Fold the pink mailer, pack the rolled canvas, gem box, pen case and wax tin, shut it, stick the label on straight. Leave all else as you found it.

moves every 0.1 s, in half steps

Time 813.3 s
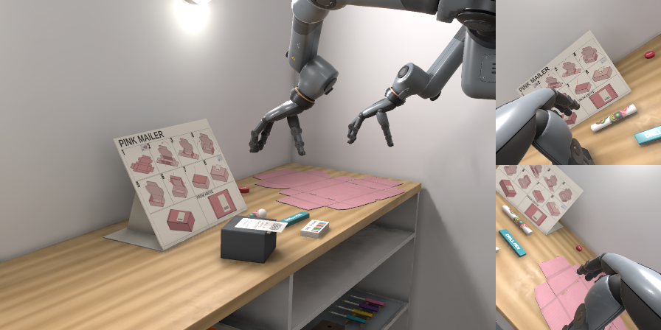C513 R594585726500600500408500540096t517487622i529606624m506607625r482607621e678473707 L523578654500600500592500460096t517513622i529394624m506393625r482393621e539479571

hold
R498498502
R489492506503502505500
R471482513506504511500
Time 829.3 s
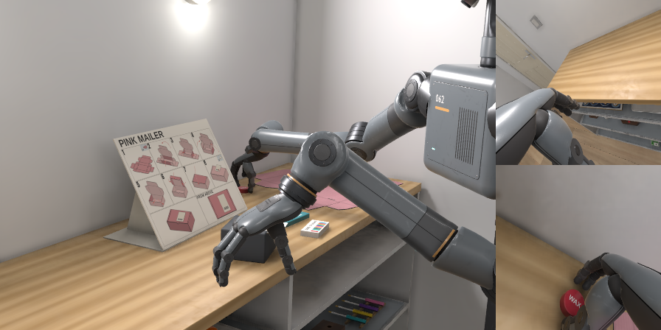C513 R498634765500600500431500573056t517510623i527583625m506583624r487540566e582579688 L505598499500600500598500521096t517513622i529394623m506393625r482393621e607593485

hold
hold
hold
R500506500
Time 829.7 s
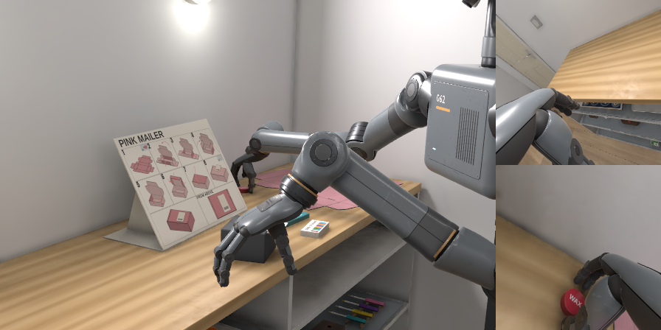C513 R499634765500600500431500573055t517511623i527583625m506583624r487540566e582579688 L506598498500600500598500521096t517513622i529394623m506393625r482393621e607593485

R500510500t499499500
R502514500
R500500500
hold
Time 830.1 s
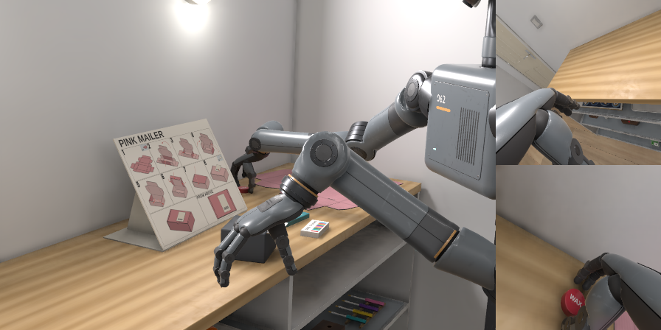C513 R498634765500600500432500573056t516511623i527583625m506583624r487540566e581579688 L506598498500600500598500521096t517513622i529394623m506393625r482393621e607593485

R500502502
hold
Rt501500500
hold
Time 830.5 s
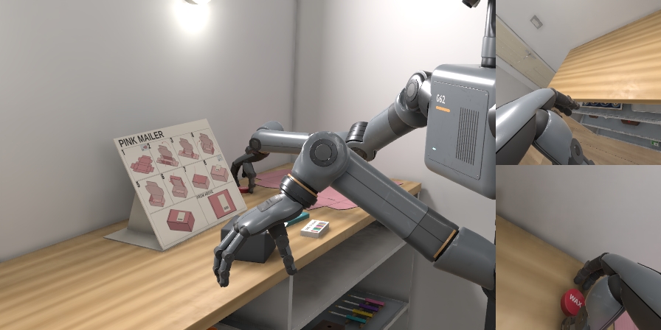C513 R499634765500600500432500573056t517511623i527583625m506583624r487540566e582579688 L506598498500600500598500521096t517513622i529394623m506393625r482393621e606593485

R502500500t500505500i500496500m500496500
R507498497t500511500i499490500m500490500
R509496494500498500500t500512500i499488500m500489500
Rt500511500i499490500m500489500
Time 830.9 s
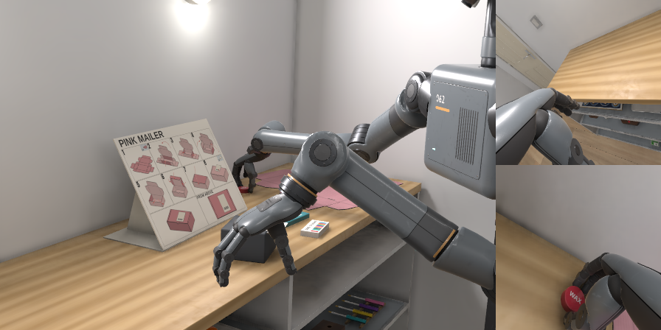C513 R500634764500600500431500572037t517520623i526573625m506573624r487540566e584580688 L505598499500600500598500521096t517513622i529394623m506393625r482393621e606593485

Rt500503500i500498500m500499500
Rt501507499i500497499m500499499r500500497
Rt501511498i500495499m500498499
Rt501510498m500497499r500500497
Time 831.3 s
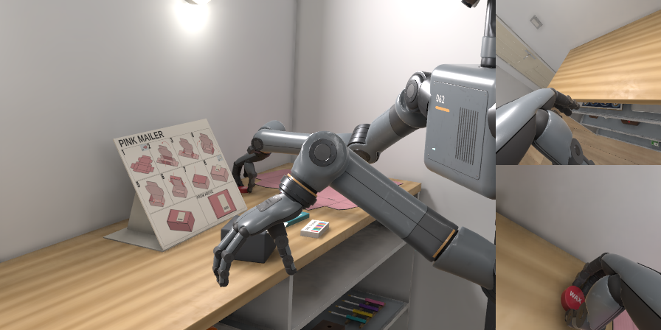C513 R500634764500600500431500572032t516523623i526573625m506571623r487540564e584580688 L505598499500600500598500521096t517513622i529394623m506393625r482393621e606593485

Rt501511498i499491499m500495500r500500497
Ri499490498m500495499r500500497
Rt502511498r500500497
Rt502512498i499490498r500500497
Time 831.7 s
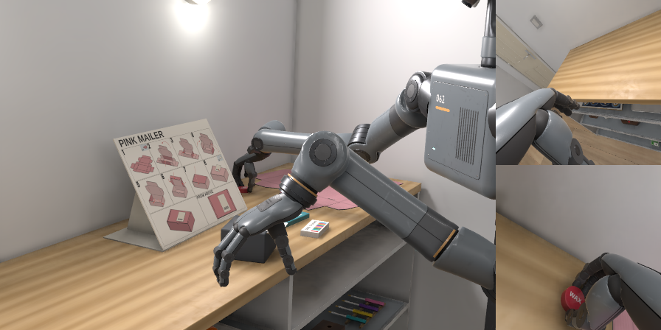C513 R500634764500600500431500572031t516523623i526572625m506569624r487540561e584580688 L505598499500600500598500521096t517513622i529394623m506393625r482393621e606593485

hold
Rr500501497
hold
hold
R500498498r500501499
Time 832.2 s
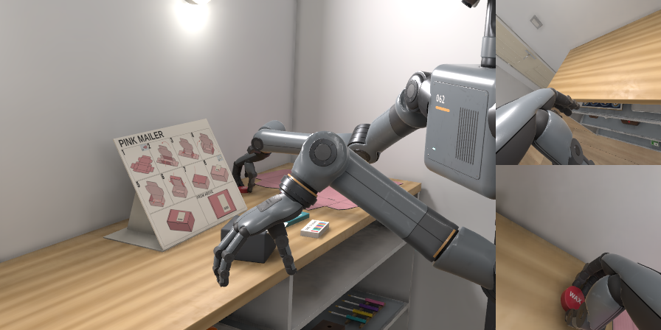C513 R500634764500600500431500572031t516523623i526572625m506569624r487541557e584580688 L505598499500600500598500521096t517513622i529394623m506393625r482393621e606593485

hold
hold
R520470481500494500500
R542440459500484500500
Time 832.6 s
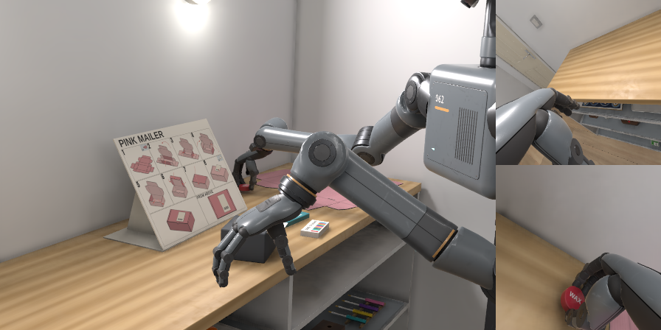C513 R502630761500600500429500570031t516523624i526572625m506569624r487542557e588582688 L505598499500600500598500521096t517513622i529394623m506393625r482393621e607593485

R569442433500472500500
R588458416500462498500
R593470411498458498500
R585476410498458498500
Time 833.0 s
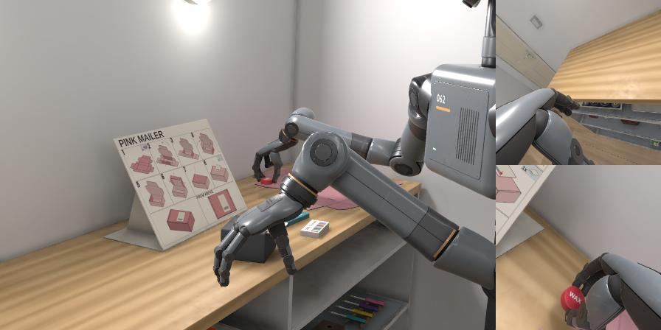C513 R520621744500600501412500548031t516523624i526572625m506569624r487542557e614588688 L506598499500600500598500521096t517513622i529394623m506393625r482393621e606593485

R568482403498456498500
R554488394498452500500
R539494387498450500500
R528500379498450498500
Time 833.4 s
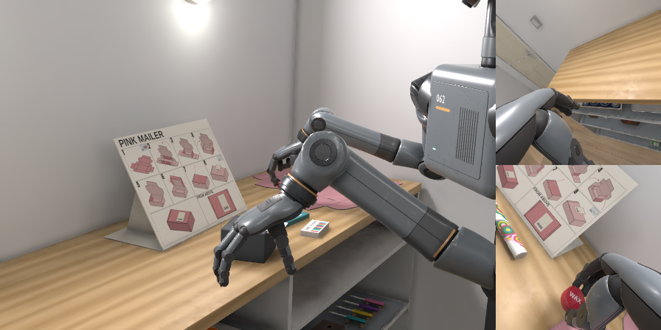C513 R531619721499600502401499515031t516523624i526572625m506569624r487542557e633590682 L506598499500600500598500521096t517513622i529394623m506393625r482393621e606593485

R522502376496450497500
R518502377496450497500
R506502377498458500500
R489504378498470500500
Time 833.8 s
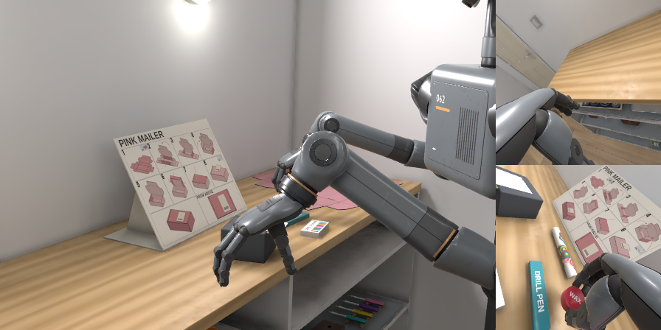C513 R533619695500600501401500483031t516523624i526572625m506569624r487542557e641589679 L506598499500600500598500521096t517513622i529394623m506393625r482393621e606593485

R473506381498482500500
R460506383498490500500
R456506384498492500500
R455508386498494500500
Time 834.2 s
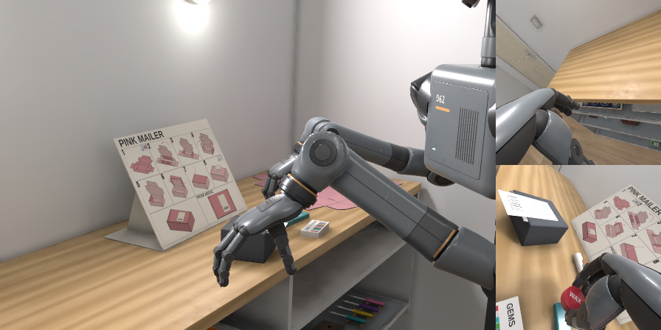C513 R525620669501600501403501475031t516523624i526572625m506569624r487542557e636593677 L505598498500600500598500521096t517513622i529394623m506393625r482393621e606593485

R457514391500494502500
R461522400500494502500
R475536437
R490548478
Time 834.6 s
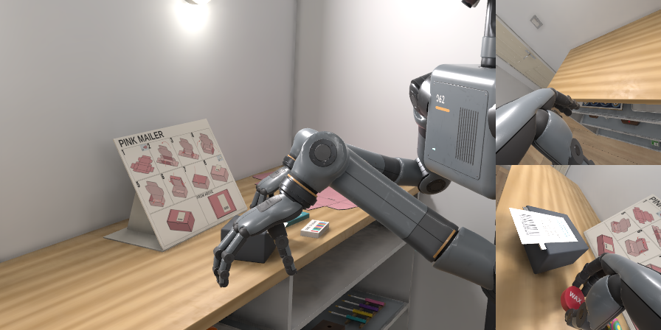C513 R518627652500600501404501472031t516523624i526572625m506569624r487542557e627598675 L505598498500600500598500521096t517513622i529394623m506393625r482393621e607593485

R500548498
R502540502
R502522502
hold
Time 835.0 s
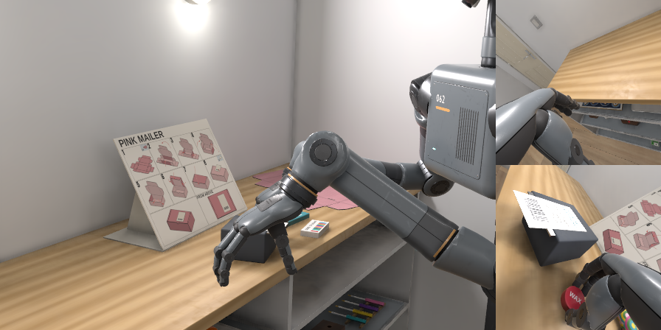C513 R518634652500600500404500472031t516523624i526572625m506569624r487542557e628598673 L506598499500600500598500521096t517513622i529394623m506393625r482393621e606593485

R500500500
hold
Rt502510498i499493499m500497499r500501500
Rt501503500i500498500m500499500r500501500
Rt500499500i500501500m500501500r500499500
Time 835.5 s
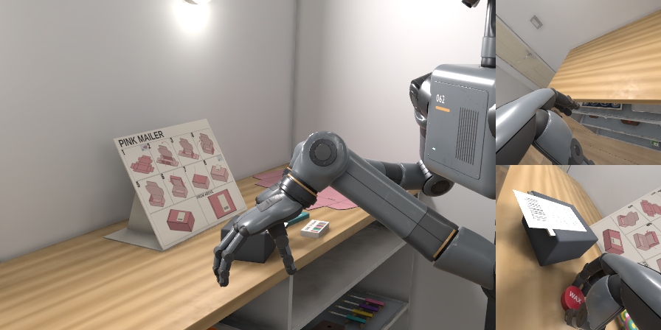C513 R518634652500600500404500472032t517522624i526573625m506569624r486543557e629598673 L505598499500600500598500521096t517513622i529394623m506393625r482393621e606593485

Rt500499500i500501500r500499500
Rt500498500i500502500m500502500
Rt500498500i500502500m500503500
Rt500494500i501505500m500506500r500500502
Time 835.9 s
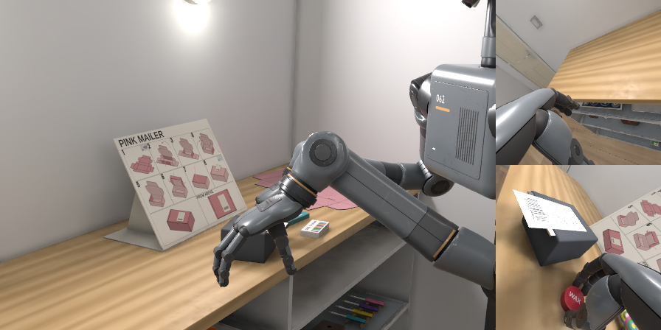C513 R518634652500600500404500472036t516520624i526575625m506571624r487542557e629598673 L505598499500600500598500521096t517513622i529394623m506393625r482393621e606593485

Rt500489500i501510500m500512501r500499505
Rt500485500i501514500m500516501r500499505
Rt500488500m500514501r500499506
Rm500508500r500499505
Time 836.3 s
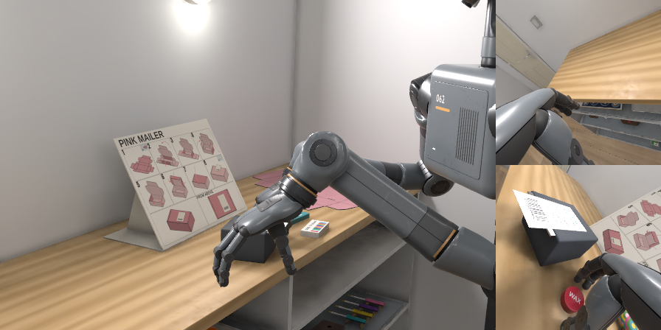C513 R518634652500600500404500472061t516508624i527586625m506585625r487541561e629598673 L505598498500600500598500521096t517513622i529394623m506393625r482393621e606593485

Rr500500504
hold
Rr500500501
R500496500r500500501
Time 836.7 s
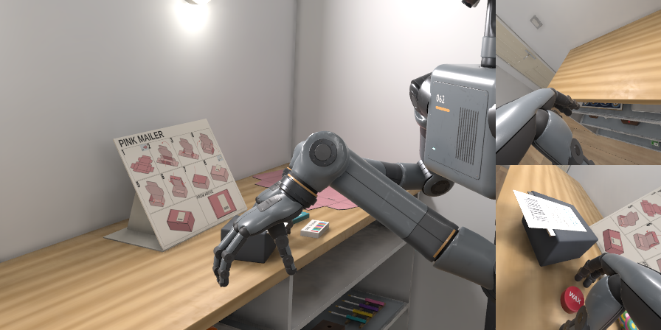C513 R518634652500600500404500472070t516503624i527590625m506590625r487540566e629598673 L505598498500600500598500521096t517513622i529394623m506393625r482393621e606593485

R500478500
R498456498
R494430491
R487412479500502500500e458504509
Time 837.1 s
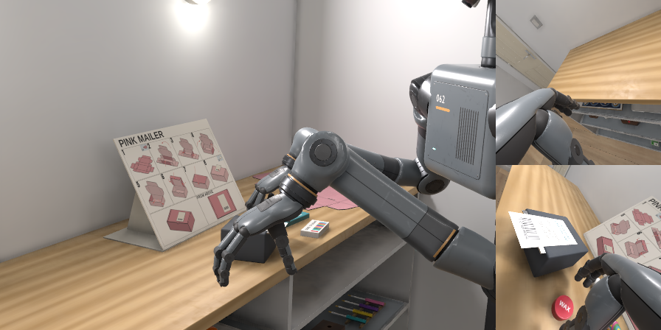C513 R517622651500600500404500472070t516503624i527590625m506590625r487541567e626598674 L506598499500600500598500521096t517513622i529394623m506393625r482393621e606593485

R481404470500504500500
R473406461500506500500
R457428444
R444454429500504500500
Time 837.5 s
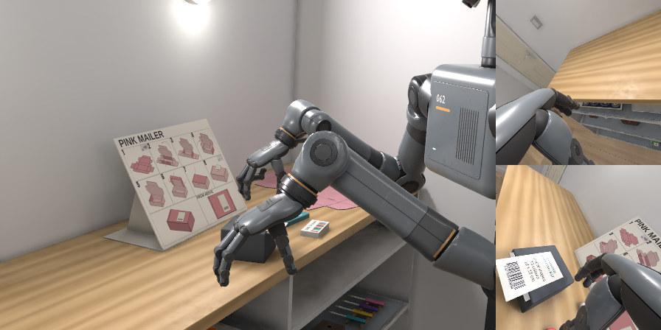C513 R510604640500600501403500475070t516503624i527590625m506590625r487541567e610599675 L506598499500600500598500521096t517513622i529394623m506393625r482393621e606593485

R434476417
R427486410498502500500
R425490407498502500500
R428490406
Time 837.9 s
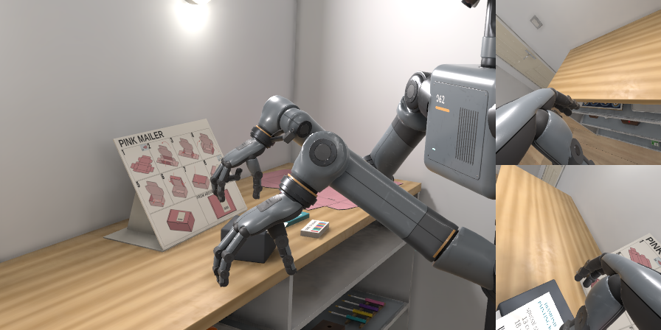C513 R494601621501600500403501477070t516503624i527590625m506590625r487541567e586598669 L505598498500600500598500521096t517513622i529394623m506393625r482393621e606593485

R428490406500504502500
R432492413
R457496446
R485498481
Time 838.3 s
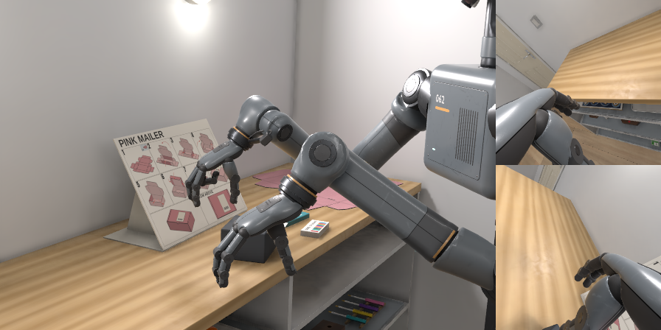C513 R482599605501600501402501479070t516504624i527590625m506590625r487541567e570595658 L505599498500600500598500521096t517513622i529394623m506393625r482393621e607593485

R502500500
R504500503
hold
hold
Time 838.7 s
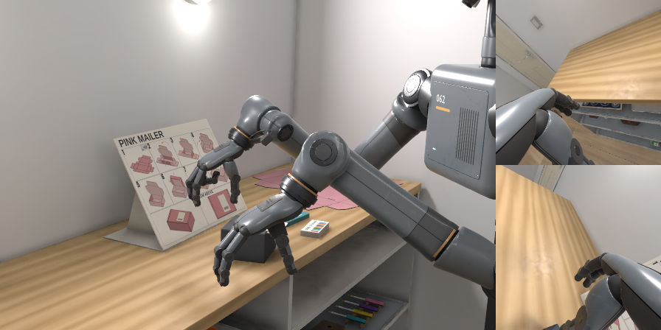C513 R483599606500600500402500478070t516504624i527590625m506590625r487541567e570595658 L506598499500600500598500521096t517513622i529394623m506393625r482393621e606593485

hold
R500502500
hold
hold
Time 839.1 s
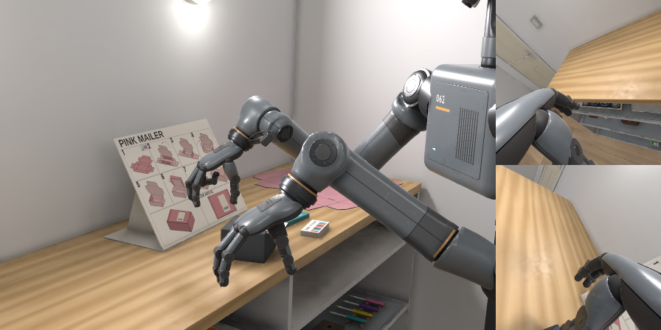C513 R483600606500600500402500478070t516504624i527590625m506590625r487541567e570595658 L506598499500600500598500521096t517513622i529394623m506393625r482393621e606593485

hold
hold
Rt500498500i500503500m500501500r500499501
Rt500493500i501508500m500505500r500499513
Rt501488499i501510500m500511500r500508537
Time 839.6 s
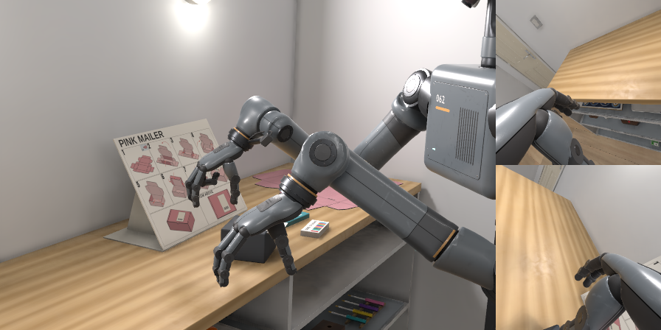C513 R483600606500600500402500478072t516503624i528591625m506590625r487540567e570595658 L505598498500600500598500521096t517513622i529394623m506393625r482393621e606593485

Rt501486498i501513498m500515500r497544552
Rm500512500r495561541
Rr496553518
Rr497531501
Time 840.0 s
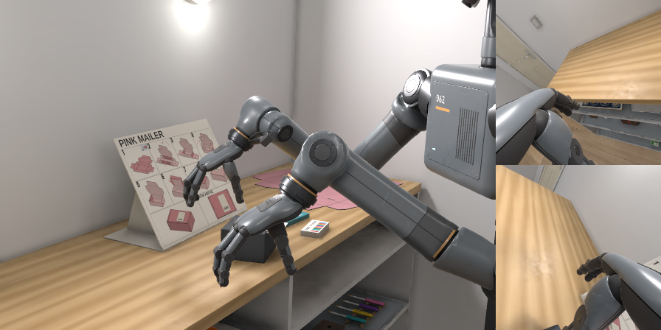C513 R483600606500600500402500478096t517488622i529605623m506606625r483593623e570595658 L505598498500600500598500521096t517513622i529394623m506393625r482393621e606593485

Rr499513498
Rr499507499
hold
hold
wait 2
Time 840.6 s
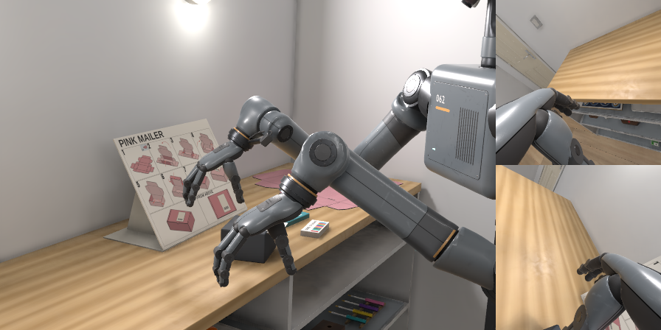C513 R483600606500600500402500478096t517487622i529606623m506606625r482607621e570595658 L505598498500600500598500521096t517513622i529394623m506393625r482393621e606593485

Re502506488
Re508516469
R500500500e510522455
Re511522449
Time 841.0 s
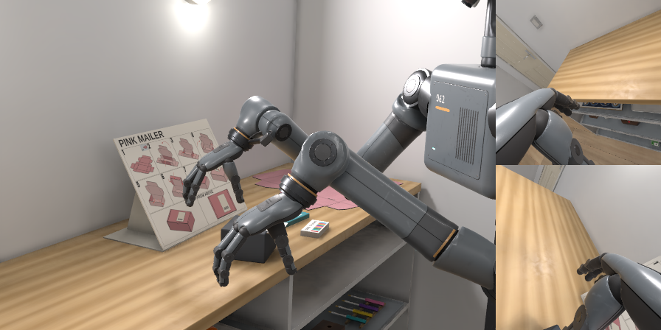C513 R483600606500600500402500478096t517487622i529606623m506606625r482607621e572598652 L505598499500600500598500521096t517513622i529394623m506393625r482393621e606593485

Re509516461
hold
R500500502
hold
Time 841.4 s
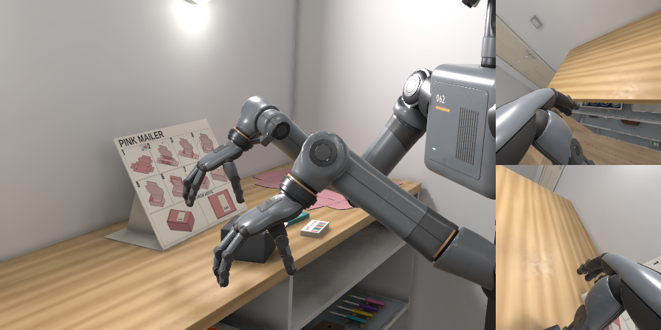C513 R483600606500600500402500478096t517487622i529606623m506606625r482607621e573600647 L505598498500600500598500521096t517513622i529394623m506393625r482393621e607593485

hold
hold
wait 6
B500500504
B500500514
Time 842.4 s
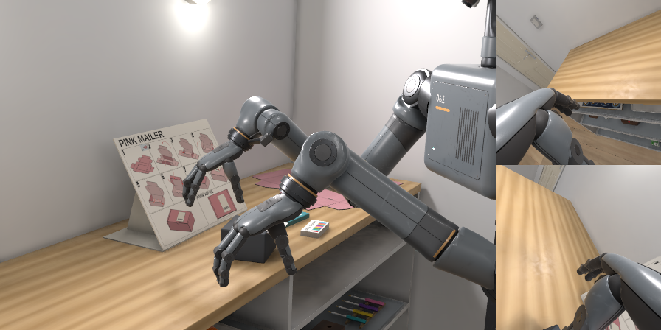C513 R482600605500600500402500478096t517487622i529606623m506606625r482607621e573600647 L506598498500600500598500521096t517513622i529394623m506393625r482393621e607593485

B500500528
R501500496 L503500496 B500500542
B500500553
R501498494 B500500562
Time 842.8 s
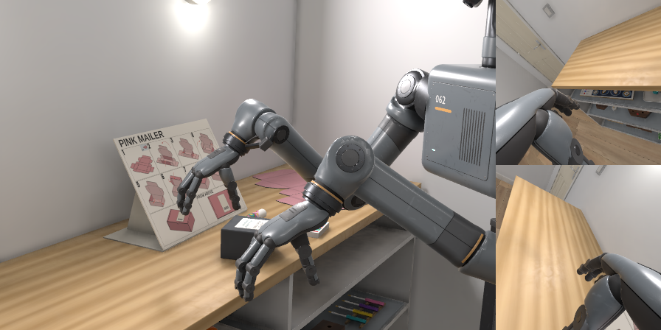C513 R481600588500600500406500467096t517487622i529606623m506606625r482607621e566600639 L516598484500600500595500532096t517513622i529394623m506393625r482393621e618593481

L502500498 B500500569
B500500574
R502500500 B500500576
L502500498 B500500575
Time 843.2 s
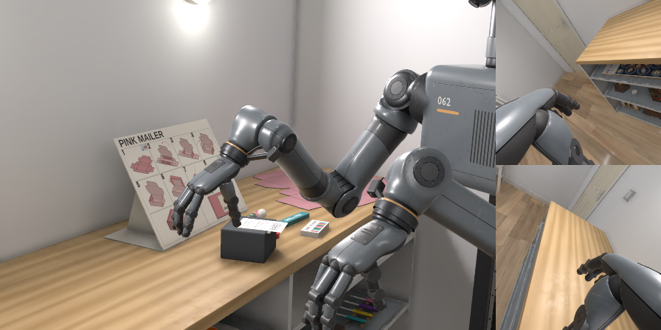C513 R483600557500600500413500450096t517487622i529606623m506606625r482607621e556600622 L537598462500600500587500549096t517513622i529394623m506393625r482393621e641593479

B500500572
B500500567
B500500558
L498500502 B500500548
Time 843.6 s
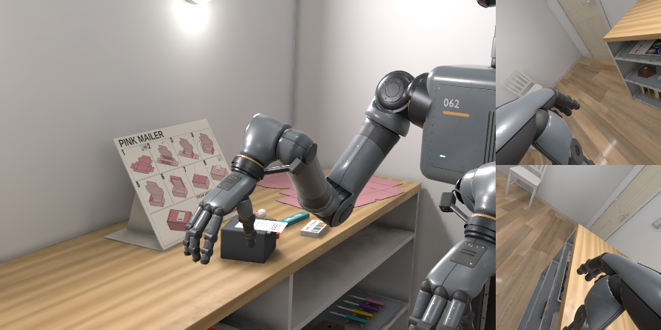C513 R494600522500600501427500431096t517487622i529606623m506606625r482607621e550600604 L569598441500600500573500568096t517513622i529394623m506393625r482393621e662593482

B500500536
R497500504 L495498503 B500500523
B500500509
R497500504 B495500501
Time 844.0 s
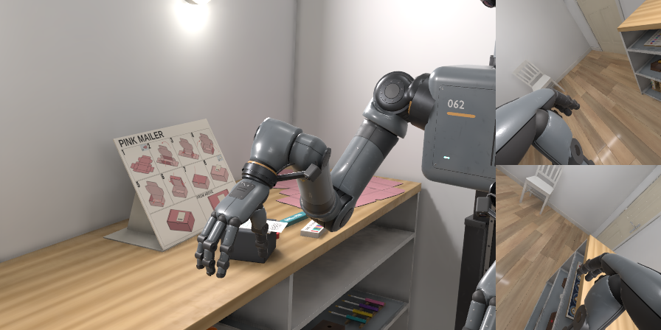C513 R499600511500600501433500426096t517487622i529606623m506606625r482607621e548600597 L580598436500600500568500573096t517513622i529394623m506393625r482393621e670593484

L498500502 B486500499
B474500499
B463500500
B453500500
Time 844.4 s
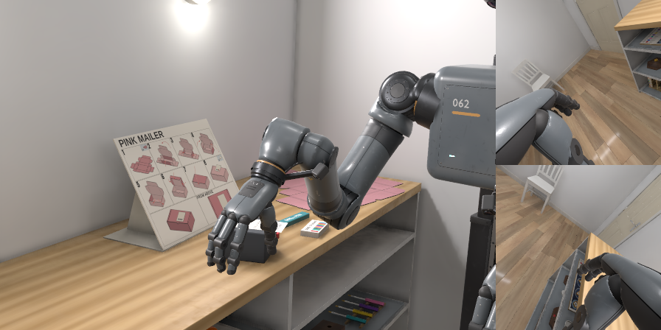C513 R505600518500600501433500426096t517487622i529606623m506606625r482607621e555600605 L585599444501600500568499573096t517513622i529394623m506393625r482393621e677593491

B446500501
B440500501
B436500501
B434500501
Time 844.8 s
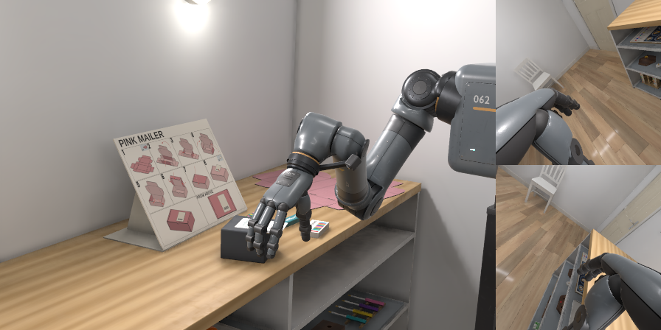C513 R520600534500600500433500426096t517487622i529606623m506606625r482607621e573600623 L601599460500600500568500573096t517513622i529394623m506393625r482393621e694593510

B435500501
B437500501
B440500501
B446500501
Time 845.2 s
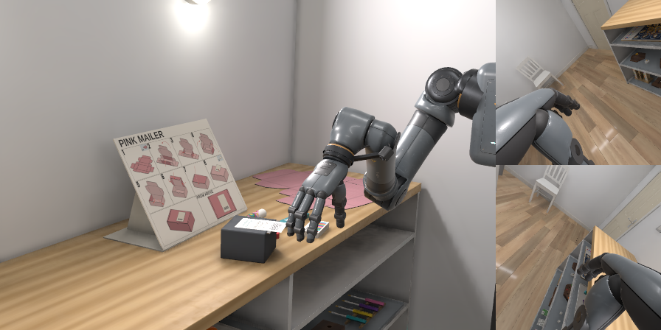C513 R540599555500600500433500426096t517487622i529606623m506606625r482607621e591600643 L621598481500600500568500574096t517513622i529394623m506393625r482393621e713593530

R498502500 B454500501
B464500501
B474500501
B485500500
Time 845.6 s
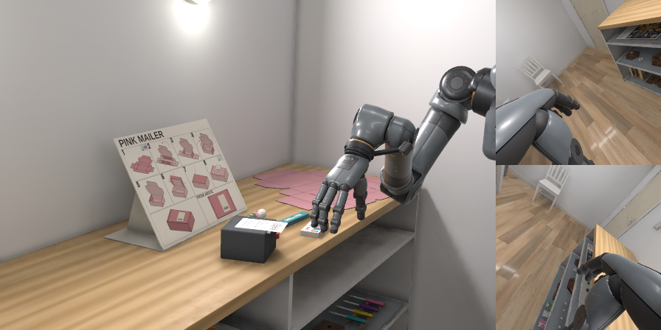C513 R553599569499600500433500426096t517487622i529606623m506606625r482607621e603600656 L634598495500600500568500574096t517513622i529394623m506393625r482393621e725593543

B495500499
B500500494
B501500487
B500500478
